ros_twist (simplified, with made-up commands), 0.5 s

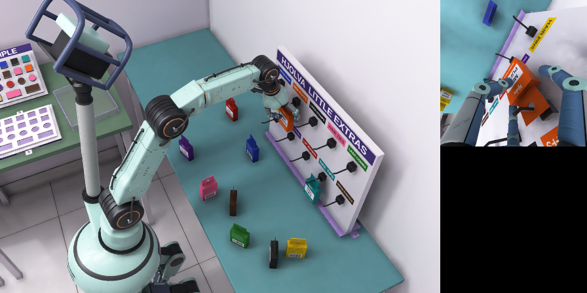R 599 59 1126, 34 0 -94, 94 1 34, 65, tips 0 -10 147, 49 27 146, -49 27 146. Base. Camera -35 -839 2231, 26 59 -76, 91 -42 -2

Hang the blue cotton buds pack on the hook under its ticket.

twist: {linear: {x: -0.029, y: -0.001, z: -0.002}, angular: {x: 0.00, y: 0.00, z: 0.03}}
gripper: {position: 0.063}
thumb: {thumb_x: 0.000, thumb_y: 0.000, thumb_z: 0.000}
index: {index_x: -0.002, index_y: 0.000, index_z: 0.000}
middle: {middle_x: 0.000, middle_y: 0.000, middle_z: 0.000}
cmd_vel: {linear: {x: 0.000, y: 0.000}, angular: {z: 0.000}}
